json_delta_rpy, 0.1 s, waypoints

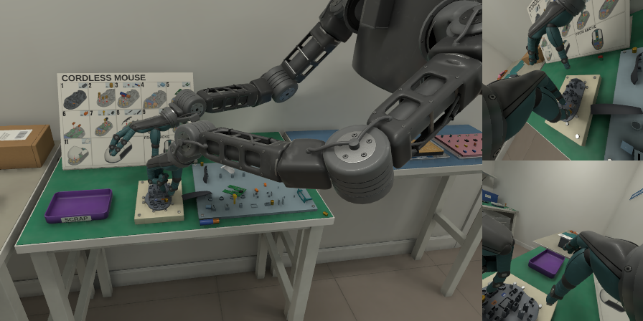R 688 -89 100, 37 38 -85, 89 11 44, 96, tips 15 -12 123, 21 106 124, 4 106 125, -13 107 122. L 606 14 58, 5 -2 -100, -71 71 -5, 4, tips 15 -33 125, 16 -61 126, 7 -43 70, -10 -40 63. Base. Camera 586 780 587, -19 -84 -50, -98 20 5

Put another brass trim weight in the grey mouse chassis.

{"right": {"position": {"x": -0.2, "y": -0.1, "z": 0.3}, "thumb": {"thumb_x": 0.0, "thumb_y": 0.1, "thumb_z": 0.0}, "index": {"index_x": 0.0, "index_y": -0.1, "index_z": 0.0}, "ring": {"ring_x": 0.0, "ring_y": -0.1, "ring_z": 0.0}}, "left": {"position": {"x": -0.2, "y": 0.2, "z": 2.7}, "rotation": {"roll": -0.4, "pitch": -0.2, "yaw": 0.0}, "thumb": {"thumb_x": 0.0, "thumb_y": 0.1, "thumb_z": 0.0}, "index": {"index_x": 0.0, "index_y": 0.7, "index_z": -0.1}, "middle": {"middle_x": -0.1, "middle_y": 0.1, "middle_z": 3.7}, "ring": {"ring_x": 0.0, "ring_y": 0.3, "ring_z": 2.8}}, "base": {"forward": -0.5, "left": 0.0, "turn_left": 0.0}}
